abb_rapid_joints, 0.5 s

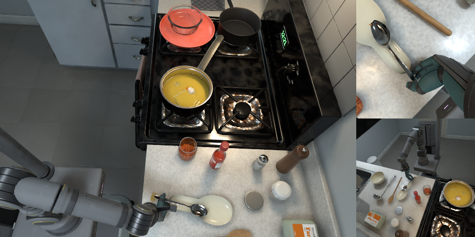R joints -6 -2 -16 117 24 59 75, 434 40 933, 21 82 -53, 7 -55 -83, 11, tips 13 26 104, 20 52 105, 5 46 103. Torso joints 432. Camera 439 -152 1833, 4 49 -87, 100 2 5
MoveAbsJ [-6.1,-2.4,-15.8,116.8,24.1,58.6,74.9], vmax, fine, tool0;
g_MoveTo 10.6;
Set_thumb [12.9,25.8,103.9];
Set_index [19.6,51.5,105.0];
Set_middle [5.2,46.5,102.9];
Set_torso [431.6];

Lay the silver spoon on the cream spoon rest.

MoveAbsJ [-3.9,-4.5,-17.9,115.4,23.5,63.7,72.7], vmax, fine, tool0;
g_MoveTo 28.9;
Set_thumb [12.9,21.6,103.9];
Set_index [19.6,56.8,105.0];
Set_middle [4.2,73.7,105.3];
